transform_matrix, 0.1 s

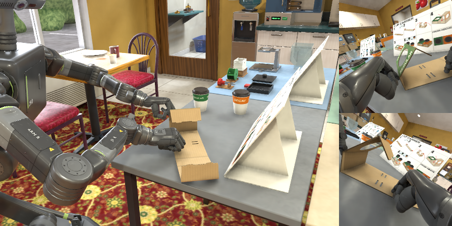R 587 -47 12, 46 20 -86, 88 1 47, 0, tips 21 44 81, 17 48 125, 6 43 75, -10 40 66, -22 39 60. L 577 127 51, 46 -36 -81, -88 -12 -45, 0, tips 21 -44 80, 17 -47 124, 6 -43 75, -10 -40 66, -23 -39 60. Base. Camera 505 -986 566, 5 92 -40, 100 -7 -4
right matrix: -0.106 0.881 0.460 0.587 0.979 0.012 0.203 -0.047 0.174 0.472 -0.864 0.012; gripper: 0.000; thumb: 0.021 0.044 0.081; index: 0.017 0.048 0.125; middle: 0.006 0.043 0.075; ring: -0.010 0.040 0.066; little: -0.022 0.039 0.060
left matrix: -0.062 -0.884 0.463 0.577 -0.926 -0.122 -0.357 0.127 0.372 -0.451 -0.811 0.051; gripper: 0.000; thumb: 0.021 -0.044 0.080; index: 0.017 -0.047 0.124; middle: 0.006 -0.043 0.075; ring: -0.010 -0.040 0.066; little: -0.023 -0.039 0.060
base: 0.000 0.000 0.000

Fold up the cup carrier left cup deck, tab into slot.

right matrix: -0.106 0.886 0.452 0.586 0.980 0.014 0.201 -0.047 0.171 0.464 -0.869 0.006; index: 0.016 0.052 0.126
left matrix: -0.063 -0.885 0.462 0.575 -0.925 -0.122 -0.359 0.148 0.374 -0.450 -0.811 0.066; thumb: 0.022 -0.045 0.081; index: 0.017 -0.047 0.125; middle: 0.006 -0.043 0.074; ring: -0.010 -0.040 0.067
